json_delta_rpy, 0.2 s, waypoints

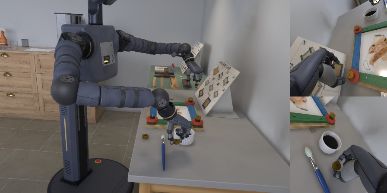R 562 -214 47, 0 0 -100, 65 76 0, 13, tips 15 26 124, 15 65 125, 7 44 69, -10 40 61, -20 39 55. L 514 302 154, 1 0 -100, -82 58 -1, 28, tips 15 -17 125, 15 -77 126, 6 -43 74, -10 -40 66, -21 -39 60. Base. Camera 741 -1054 501, -34 89 -31, 93 37 4

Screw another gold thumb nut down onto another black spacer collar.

{"right": {"position": {"x": -32.0, "y": 35.5, "z": 37.9}, "rotation": {"roll": 0.0, "pitch": 0.0, "yaw": 5.5}, "grip": 0.00, "thumb": {"thumb_x": 1.2, "thumb_y": 13.0, "thumb_z": -3.7}, "index": {"index_x": 1.8, "index_y": -13.0, "index_z": -3.4}, "middle": {"middle_x": 0.0, "middle_y": 0.0, "middle_z": -3.0}, "ring": {"ring_x": 0.0, "ring_y": 0.0, "ring_z": -3.0}, "little": {"little_x": 0.0, "little_y": 0.0, "little_z": -2.0}}, "left": {"position": {"x": -0.4, "y": 0.3, "z": 0.1}, "rotation": {"roll": 0.0, "pitch": 0.0, "yaw": -0.1}, "thumb": {"thumb_x": -0.2, "thumb_y": -0.1, "thumb_z": 0.0}, "index": {"index_x": 0.7, "index_y": -0.3, "index_z": -0.1}, "middle": {"middle_x": 0.2, "middle_y": 0.0, "middle_z": -0.3}, "ring": {"ring_x": 0.0, "ring_y": 0.0, "ring_z": 0.1}, "little": {"little_x": 0.2, "little_y": 0.0, "little_z": 0.1}}}
